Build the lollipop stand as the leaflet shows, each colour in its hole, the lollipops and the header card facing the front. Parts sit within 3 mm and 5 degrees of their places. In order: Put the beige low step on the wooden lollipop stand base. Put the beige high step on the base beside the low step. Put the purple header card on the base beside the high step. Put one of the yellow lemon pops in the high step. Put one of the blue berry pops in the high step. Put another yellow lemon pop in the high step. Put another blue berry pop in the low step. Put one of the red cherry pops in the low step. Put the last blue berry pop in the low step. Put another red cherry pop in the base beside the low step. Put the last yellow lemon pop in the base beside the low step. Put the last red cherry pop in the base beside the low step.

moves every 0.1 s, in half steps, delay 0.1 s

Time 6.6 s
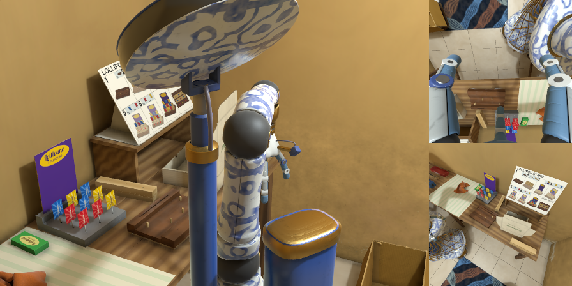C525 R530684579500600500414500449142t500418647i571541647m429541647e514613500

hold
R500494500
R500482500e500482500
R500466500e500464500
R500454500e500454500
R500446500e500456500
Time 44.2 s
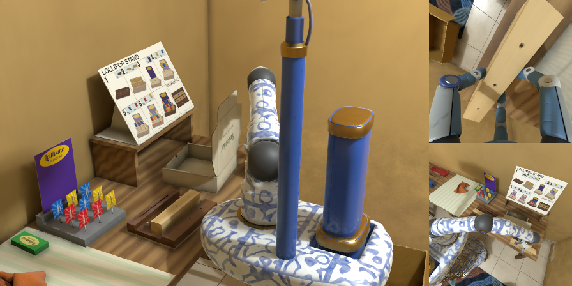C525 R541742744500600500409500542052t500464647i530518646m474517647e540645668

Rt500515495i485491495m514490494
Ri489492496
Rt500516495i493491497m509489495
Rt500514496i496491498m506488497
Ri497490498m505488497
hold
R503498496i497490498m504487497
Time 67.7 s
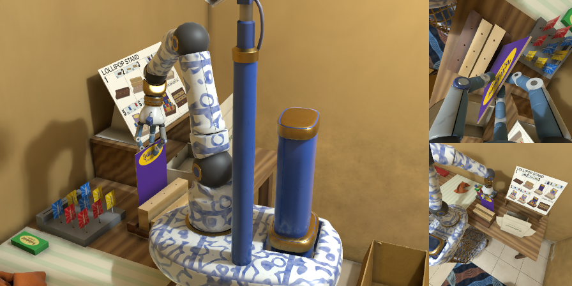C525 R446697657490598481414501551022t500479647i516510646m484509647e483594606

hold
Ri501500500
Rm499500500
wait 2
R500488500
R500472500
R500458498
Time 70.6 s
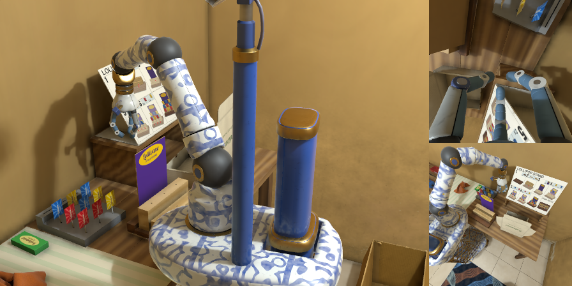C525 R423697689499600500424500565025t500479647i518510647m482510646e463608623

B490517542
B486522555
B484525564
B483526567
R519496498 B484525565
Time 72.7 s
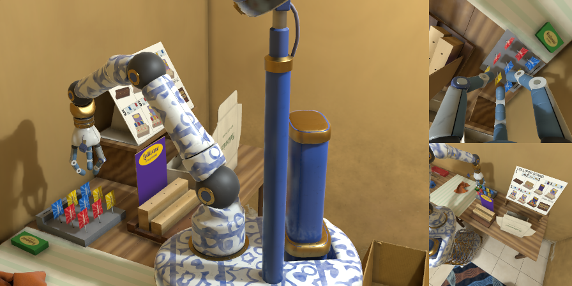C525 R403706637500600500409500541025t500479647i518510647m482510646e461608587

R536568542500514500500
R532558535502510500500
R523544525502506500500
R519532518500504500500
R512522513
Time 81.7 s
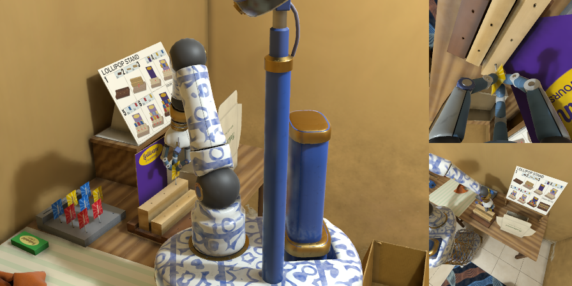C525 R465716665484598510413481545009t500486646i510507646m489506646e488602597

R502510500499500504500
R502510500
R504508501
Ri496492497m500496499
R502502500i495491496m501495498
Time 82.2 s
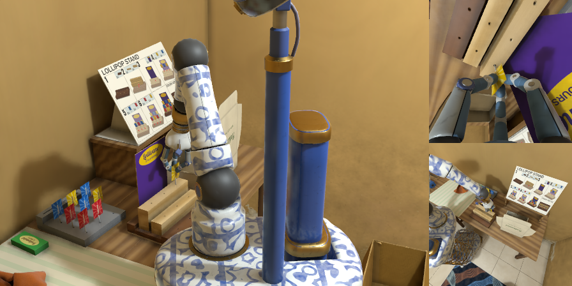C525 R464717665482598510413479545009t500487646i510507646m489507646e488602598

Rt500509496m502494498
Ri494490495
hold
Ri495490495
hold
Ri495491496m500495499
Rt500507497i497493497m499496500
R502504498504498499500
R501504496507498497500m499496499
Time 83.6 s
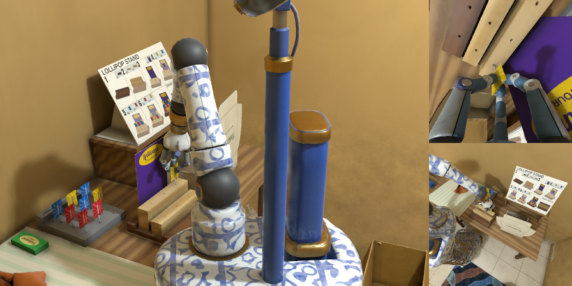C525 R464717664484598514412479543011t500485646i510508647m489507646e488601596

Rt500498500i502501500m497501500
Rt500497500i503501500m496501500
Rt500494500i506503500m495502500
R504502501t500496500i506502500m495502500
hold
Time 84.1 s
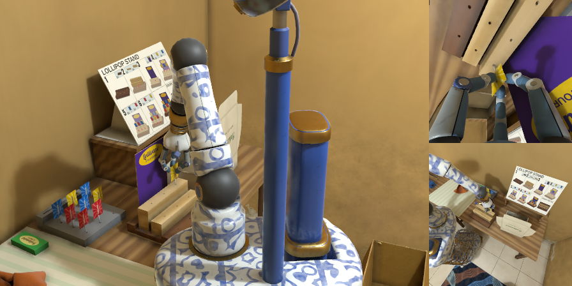C525 R463717664484598514412479542020t500480646i515510646m485509646e488601596

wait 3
Rt500500501
hold
R504504501
hold
hold
R504502501
R504490501
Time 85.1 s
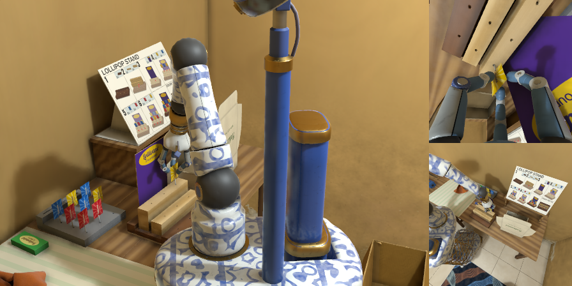C525 R463717664484598514412479543025t500479647i518511647m482510646e488601596

R504476499
R507454497
R505434495498500498500
R500418482
R492410470496502497500
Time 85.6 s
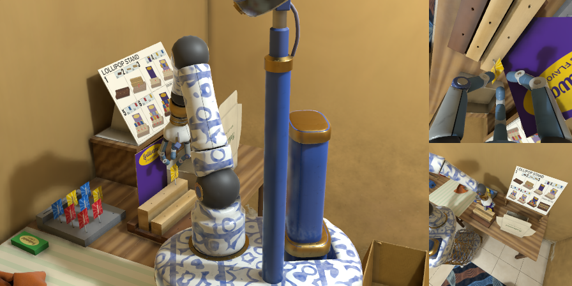C525 R464705663485598514412480543025t500479647i518511647m482510646e490597587

R474414458495504495500
R450424453495502495500
R430446451495502495500
R416462450493502494500
R405482454493502494500
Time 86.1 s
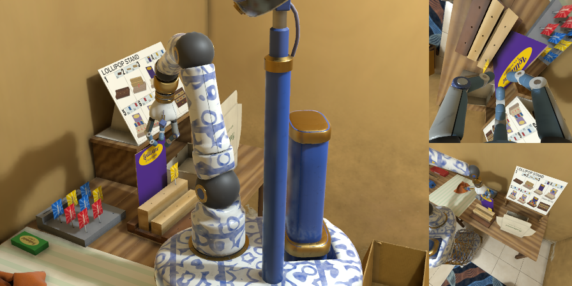C525 R451685651489599511412485545025t500479647i518511647m482510646e491593575

R400498459493502494500
R399516465493502494500
R400528471495502495500
R404542478495502495500
R408552483495502495500
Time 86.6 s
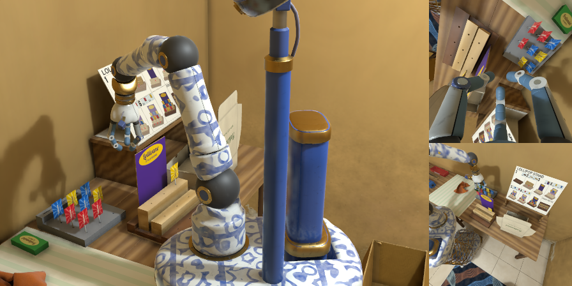C525 R424687642496600506413493548025t500479647i518511647m482510646e477597579

R413562488495502495500
R416570493497502495500
R423578499496502497500
R434582505496502497500
R445582509496502497500
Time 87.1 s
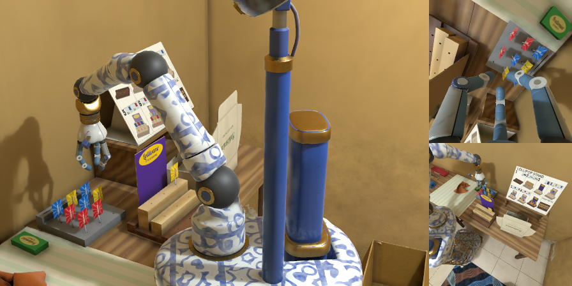C525 R401705640502600501413501550025t500479647i518511647m482510646e457611588

R457574510
R471562510498502500500
R486546509
R494532507
R499522504
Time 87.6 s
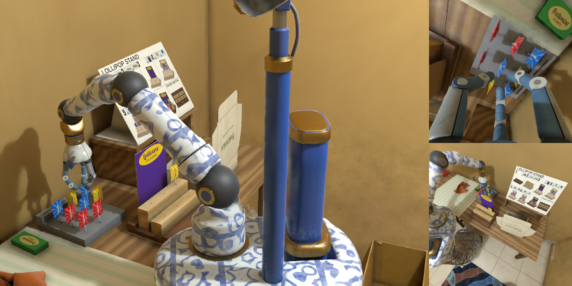C525 R392721642504600499414504551025t500479647i518511647m482510646e448623593

R502514502
R504508501
hold
R504502501
R504502501
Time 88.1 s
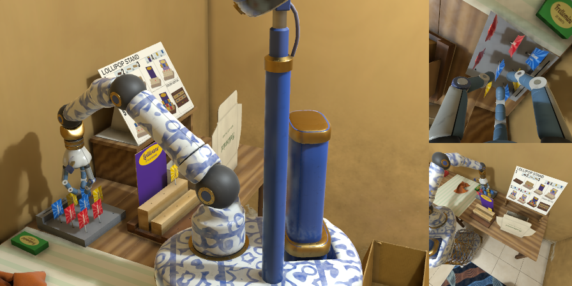C525 R391724643503600499414503551025t500479647i518511647m482510646e448624594

hold
hold
hold
R504500499
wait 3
R504508499
R502520498
R502536498502500498500
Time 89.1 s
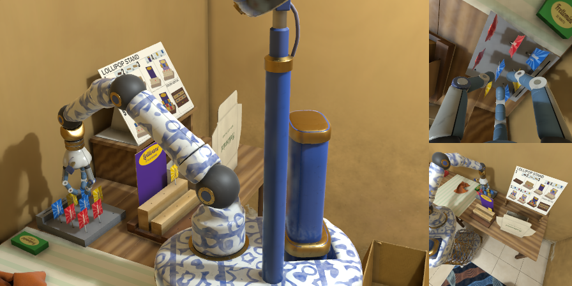C525 R391725642503600499414503551025t500479647i518511647m482510646e447624594

R504544499502502498500
R505538497
R504528499
R502514498
hold
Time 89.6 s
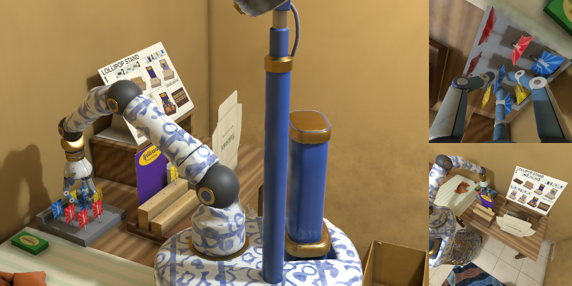C525 R391734642504600500415504552025t500479647i518511647m482510646e445628595

hold
Rt500504500i498498500m502499501
Rt500506500i496497500m503498501
Rm504498500
Rt500506500i495498500m505497500
Rt500506500i495498500m505497500
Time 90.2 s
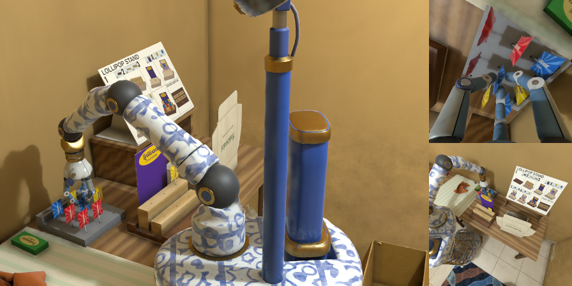C525 R391733642504600500415504552017t500485647i515508647m485509647e445628595

Rt500506500i495497500m505497500
Rt500503498i497497498m504498498
Rt500506496i493495495m508495495
Rt500509494i489493492m511493492
Ri490493494m509493494
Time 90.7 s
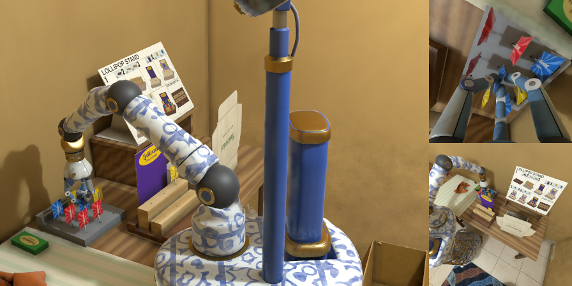C525 R391733642504600500415504552010t500487647i511508646m490507646e445628595

Rt500510495i492492495m505494496
Rt500509496i495492497m502494498
Ri497492497m502493498
hold
hold
R504488501
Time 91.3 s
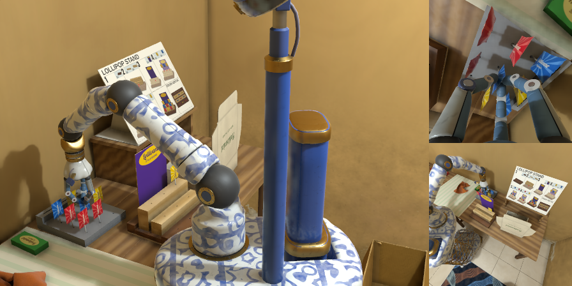C525 R391733642504600500415504552007t500487647i508507645m492507645e445628595

R504472501t500510495i498491497m501493498
R508450502
R515430499
R529416490500498502500
R546410477
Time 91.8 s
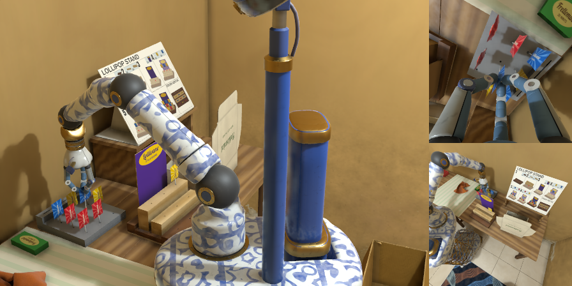C525 R394719641504600500414503552006t500486647i509506645m492506645e450619591

R560416465500498502500t500511494i499492497m499493498
R570428455499498504500
R582442449
R590452447500500502500
R596464450500500502500
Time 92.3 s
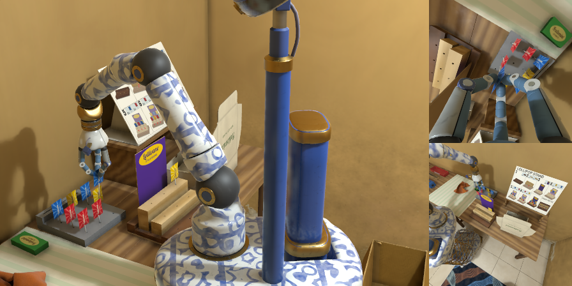C525 R412701629500600501414499550007t500486647i509506645m492506644e470600579

R601476457500498502500
R608490471500498502500
R613500484500498502500
R612510511
R603520535500498502500
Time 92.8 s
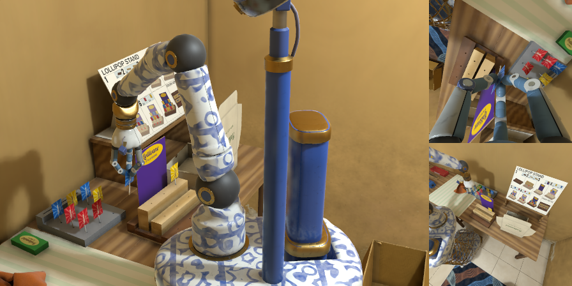C525 R439698623497600502413496549007t500486647i509506645m492506644e490592569

R589528563
R576530577500500502500
R557530583
R541526578
R526522564502498500500
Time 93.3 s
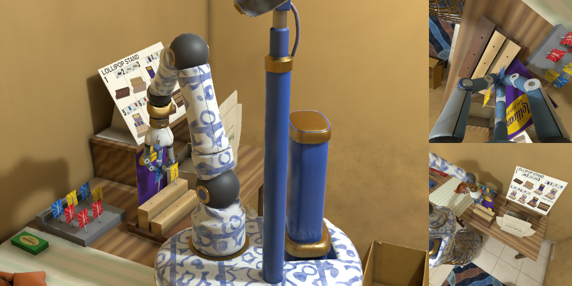C525 R456705641495600501413495548007t500486647i509506644m492506644e488594579

R517518548
R510516531
R507516518
R505512507
R504508501
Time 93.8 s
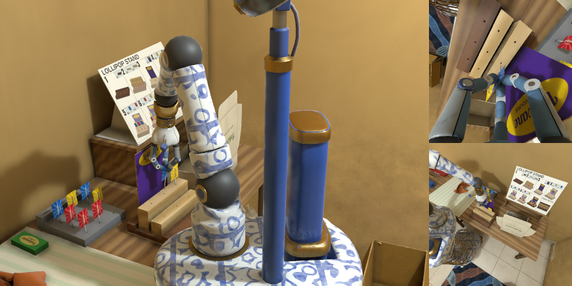C525 R458709649494600502412494548007t500486647i509506644m492506644e485597585

hold
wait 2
R502504500
R500506498498502500500
R500510498498504500500
R501510496498506500500
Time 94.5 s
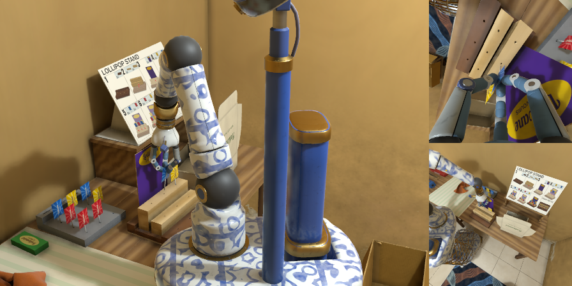C525 R458710649495600501413495549007t500486647i509506644m492506644e484598586

R501510496
R500510500498502500500
R502512502
R501512504
R501512504501502504500
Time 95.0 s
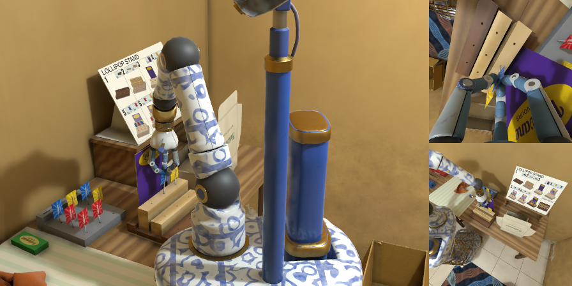C525 R458712648495600500414496551007t500486647i509506644m492506644e483599587

R501510504503502507500
R504510503502500509500
R501510504503500513500
R501510504503500513500
R501510504503500513500
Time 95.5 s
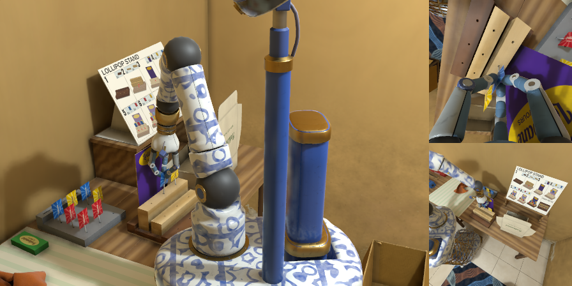C525 R457714649488599503415488551007t500486647i509506645m492506644e485598589

R501510504502500513500
R501510504502500511500
R502510502502500509500
R502510500
R502510500
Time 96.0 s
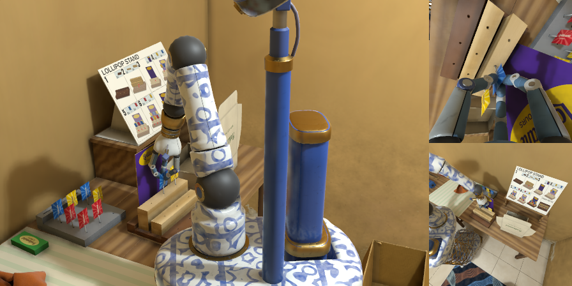C525 R456716650479598505417480551007t500486646i509507645m491506645e487599590

R502510500500500502500
hold
R502502500
R502502500
hold
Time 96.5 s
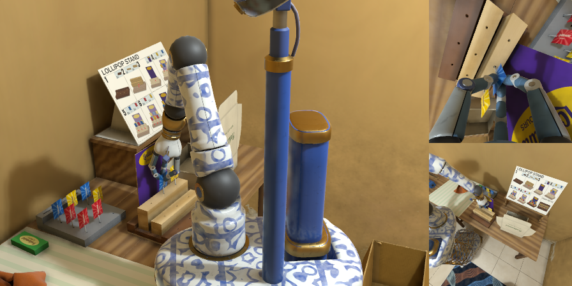C525 R456717650479598505417479551007t500487646i509507645m491507645e487599591

hold
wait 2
R502502500502500500500
R500502500
R498502500502500498500
R498502500502500498500t500509496i498495498m500496499
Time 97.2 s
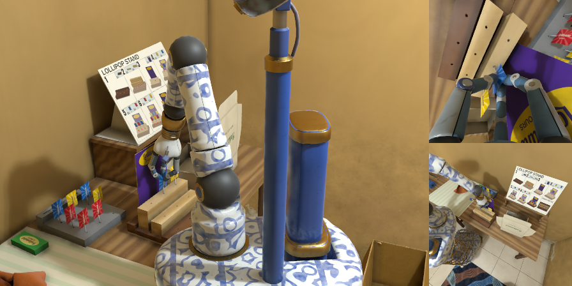C525 R455717650479598506417479551007t500487646i509507645m491507645e487599590

R500502500502500498500t500503499i500498500m500498500
Rt500499500i501500500m499500500
Rt500498500m499500500
Rt500498500i502500500m498500500
R504504501t500498500i503501500m497501500
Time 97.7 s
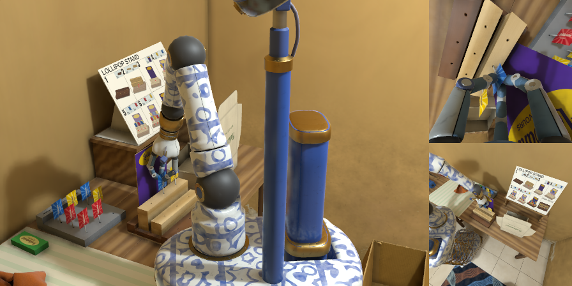C525 R455717650480598507416479551011t500484646i510508645m491508645e487598589

Rt500496500i506502500m494502500
Rt500495500i507502501m494502501
Rm494502501
Rt500498500m496501501
hold
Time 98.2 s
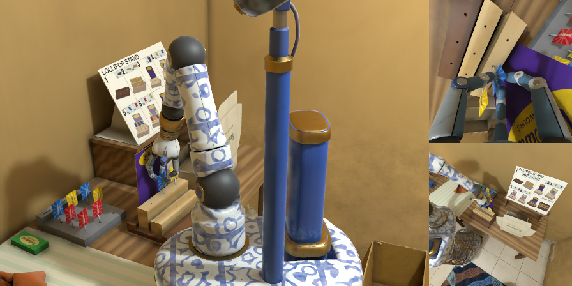C525 R455717650480598507416479551024t500479647i517510646m483510646e487598590

Ri501500500
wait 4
R504504501
hold
hold
hold
R504490501
R504476501
R506454499
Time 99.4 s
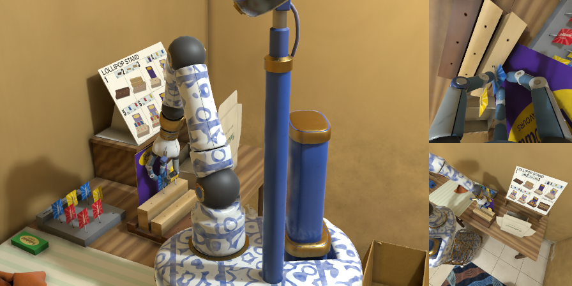C525 R455715650480598507416479551025t500479647i518510646m483510646e487598588

R505434495
R501416486498500498500
R495404476497500493500
R477410473497500493500
R454422474497500493500
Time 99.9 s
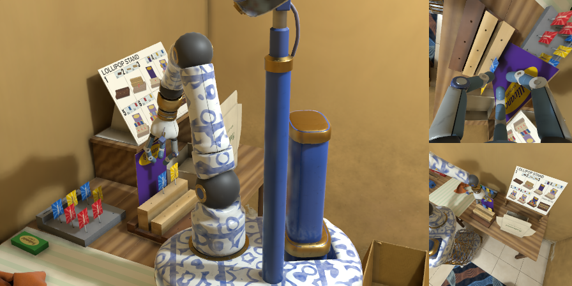C525 R454695646483598507416482551025t500479647i518510646m482510646e493592574

R429444477498500491500
R409468484496500491500
R400494492496500491500
R398518502498500491500
R400538508497500493500
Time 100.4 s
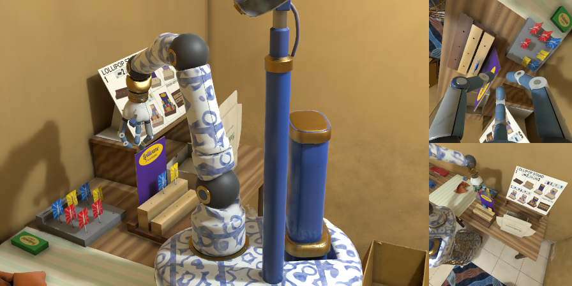C525 R432685642491600504415490552025t500479647i518510646m482510646e483595577

R405552513497500493500
R416566522498500491500
R425576528500500492500
R437584530499500494500
R447588532499498496500
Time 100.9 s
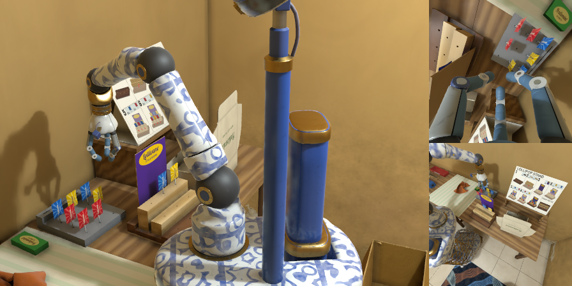C525 R409700647500600502415499552025t500479647i518510646m482510646e462609590

R460586535499500496500
R475578534
R487564526500500500500
R496550520500498500500
R502534513
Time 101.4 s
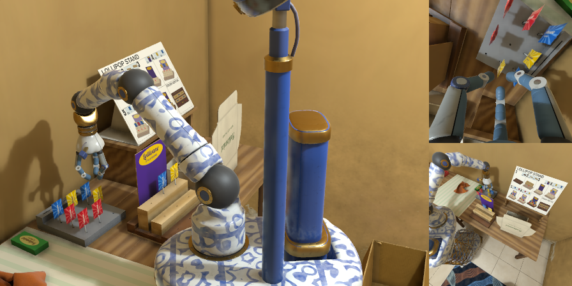C525 R399719655504600500415504552025t500479647i518510646m482510646e451625599

R505522507500500500500
R505514503
R504510501
hold
R504502501
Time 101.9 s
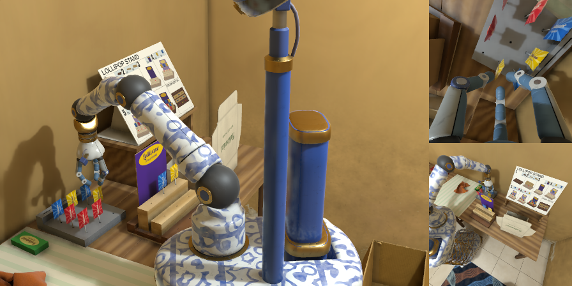C525 R399724656504600500415504552025t500479647i518510646m482510646e450627600

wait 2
R504500499
hold
R504500499
R504500499
hold
R504500499
hold
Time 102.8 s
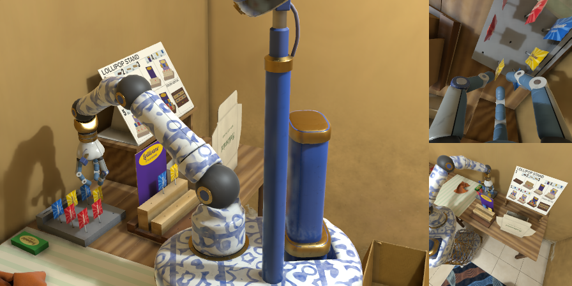C525 R399724656504600500415504552025t500479647i518510646m482510646e450627600

hold
R504510499
R504520499502500500500
R504536499
R507544497
R506540499
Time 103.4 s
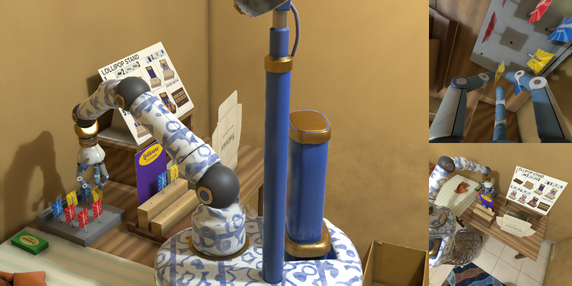C525 R399730656504600501415503552025t500479647i518510646m482510646e449629601

R504528499
hold
hold
Rt500503500i498499500m501499500
Rt500505500i497498500m503498500
Ri497498500
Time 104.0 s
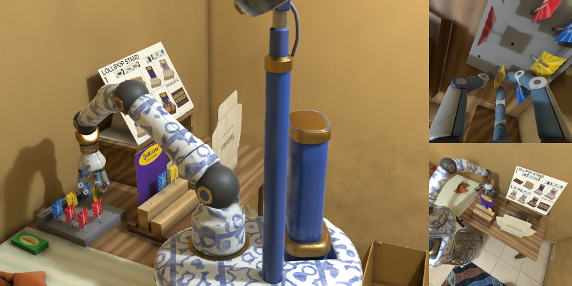C525 R400733656504600501415503552023t500480647i517510646m483510646e448630602

Rt500505500i496498500m503498500
Rt500505500i496498500m504498500
Rt500505500i496498500
Rt500500499i498499500m504498500
Rt500503498i497497498m503498498
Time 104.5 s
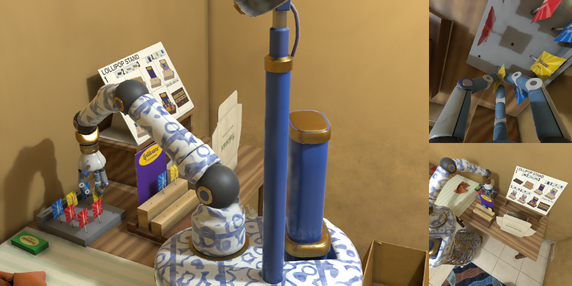C525 R400733656504600501415503552013t500486647i513508647m487508647e448630602

Rt500506497i493495496m507495496
Rt500510496i490493494m509494494
Ri492494495m508494495
R504502501
Rt500509496i496494497m506493496
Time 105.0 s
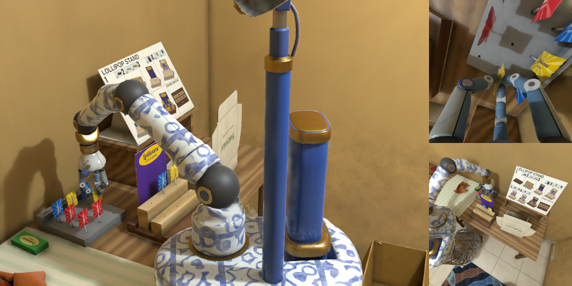C525 R400734656504600501415503552008t500487646i508507645m490508645e448630602

hold
hold
R502488498
R504474499m506492496
R507454495500502500500
R510440490i497493498
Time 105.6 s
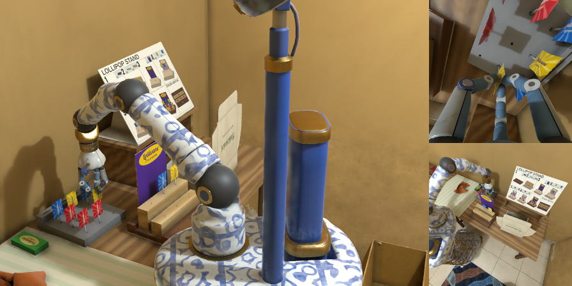C525 R400730656504600501415503552008t500487646i508507645m490507645e449628601

R524428470500500502500
R541426451499502504500
R554434436499502504500i498494497m505492496
R562446427499502504500
R569458422499502504500
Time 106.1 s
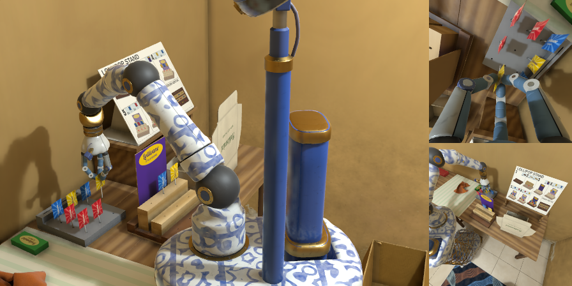C525 R408712644501600501415500553008t500486647i508506645m490507645e462608588

R573468421497502504500
R579478422497504504500t500510495i499494498m504492496
R584488427497504504500
R590498439497502504500
R593508454497502504500
